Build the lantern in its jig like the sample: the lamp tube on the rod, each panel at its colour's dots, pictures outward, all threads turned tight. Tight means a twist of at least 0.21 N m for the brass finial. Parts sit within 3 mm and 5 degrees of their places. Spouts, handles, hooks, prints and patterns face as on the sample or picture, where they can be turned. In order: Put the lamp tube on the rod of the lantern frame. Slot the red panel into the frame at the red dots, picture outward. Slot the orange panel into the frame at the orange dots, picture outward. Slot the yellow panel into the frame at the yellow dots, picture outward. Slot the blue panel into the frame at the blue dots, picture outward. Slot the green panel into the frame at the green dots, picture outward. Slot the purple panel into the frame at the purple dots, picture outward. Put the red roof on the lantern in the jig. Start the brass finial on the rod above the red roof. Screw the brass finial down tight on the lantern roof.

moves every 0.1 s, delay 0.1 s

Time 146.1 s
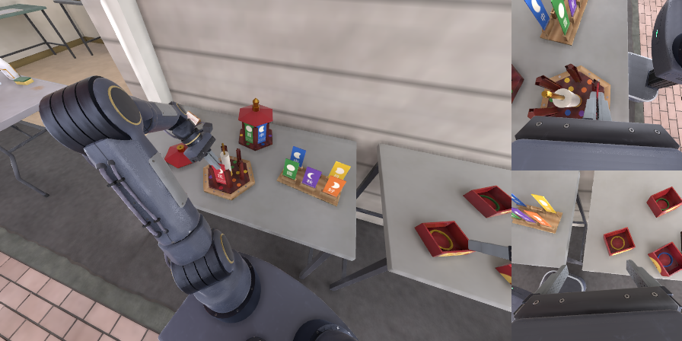C551 R629600281507586550599500485110e569533198 L465634363553583483469500405002e441540309

hold
hold
L500499500500500500516
hold
hold
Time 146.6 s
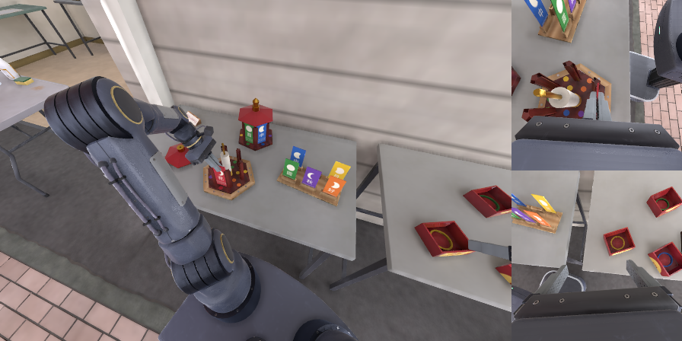C551 R629600281507586550599500485110e569533198 L465636363552583483469500405004e440541310

hold
hold
hold
hold
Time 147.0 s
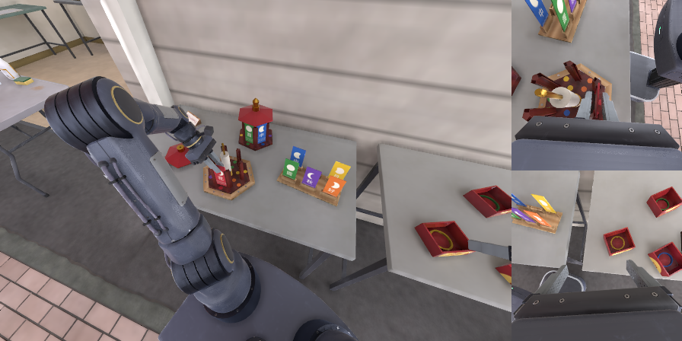C551 R629600281507586550599500485110e569533198 L465636363552583483469500405018e440541310

L497485500
L497472500
L511469499501501500500
L531476496500502500500
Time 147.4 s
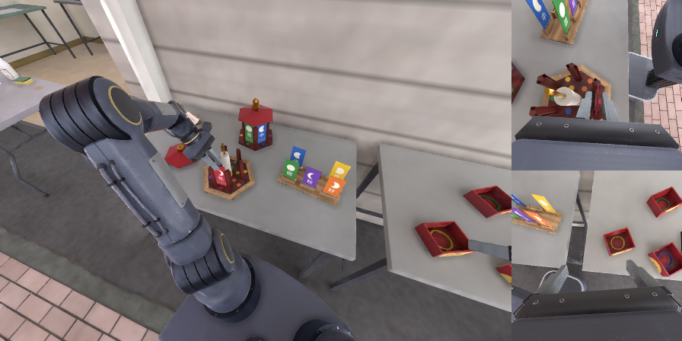C551 R629600281507586550599500485110e569533198 L465631363552583483469500405018e441539308

L547484494500503500500
L554490494500503500509
L557494494500503500500
L558496493
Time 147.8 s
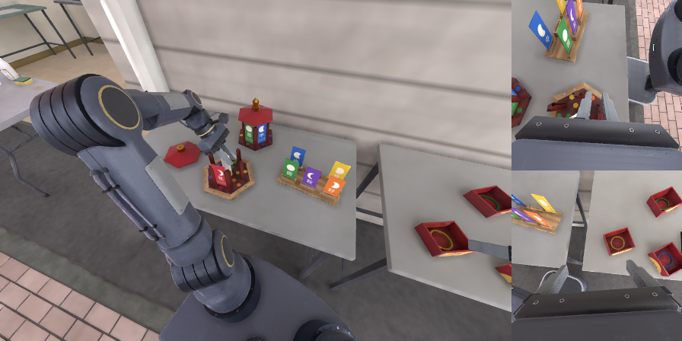C551 R629600281507586550599500485110e569533198 L481623362551584481465500406018e444537304

L557497493500502500500
L558497493500503500500
L556498493501503499500
L558498493501502499500
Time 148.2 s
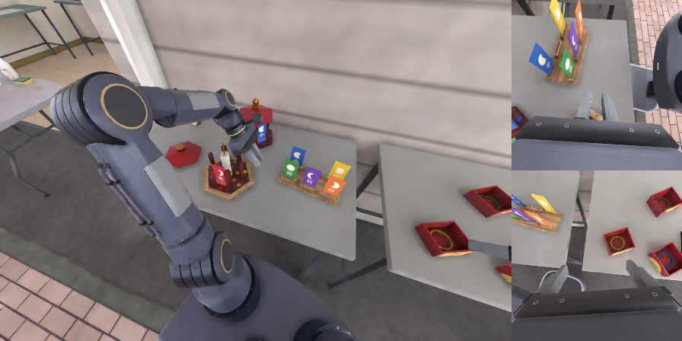C551 R628600281507586550599500485110e569533198 L509622359550584479461500408018e447538310

L558499493500502500500e512509525
L556500494500503500500
L556501494500503499500
L556501493501502499500
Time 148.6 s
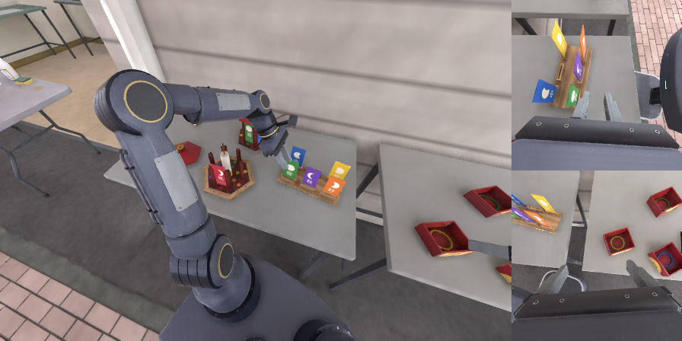C551 R628600281507586550599500485110e569533198 L533622357549584477457500410027e454542322

L557502493501502500500
L556503493500502500500
L550505494500502499500
L543506495500502499500
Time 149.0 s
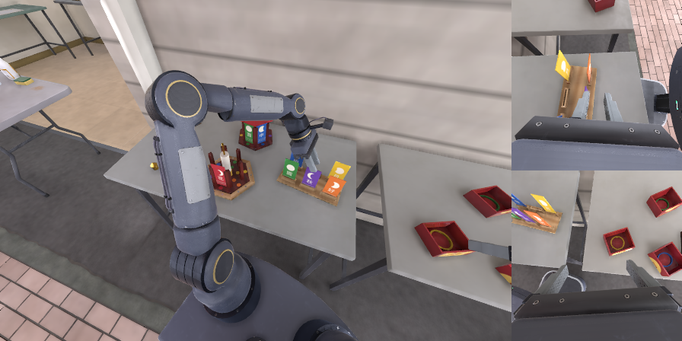C551 R628600281507586550599500485110e569533198 L554623354548584475455500411027e465546329

L532506496
L519505497500501500500
L508502498
hold
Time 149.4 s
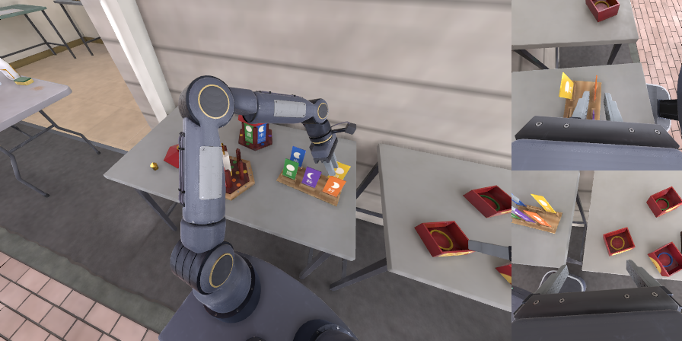C551 R628600281507586550599500485110e569533198 L569626353548584474452500412027e475551335

L499499500
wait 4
L498499499
hold
hold
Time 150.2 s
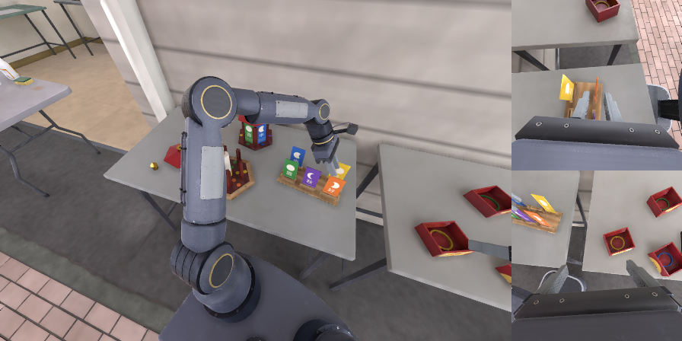C551 R628600281507586550599500485110e569533198 L569626353548584474452500412027e475551335

hold
L504510497
L509520494500499500489
L511525493
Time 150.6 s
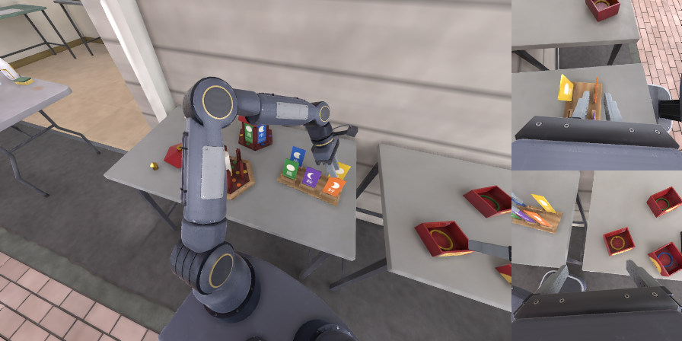C551 R628600281507586550599500485110e569533198 L571630352548584474453500412027e477552336

L510523493
L508518494
L506512496
L502505498
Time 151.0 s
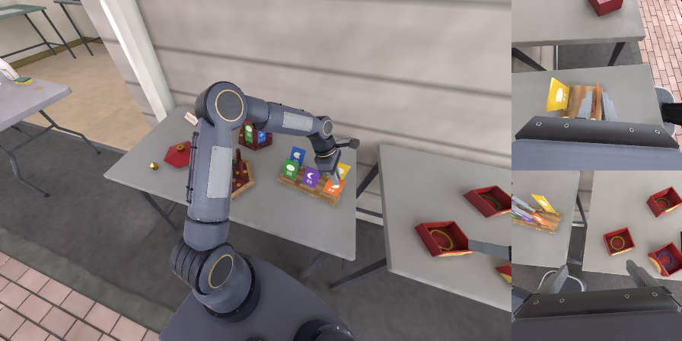C551 R628600281507586550599500485110e569533198 L575638350548584474453499412016e481555338

L500501499
hold
L499499499500500499484
hold
hold
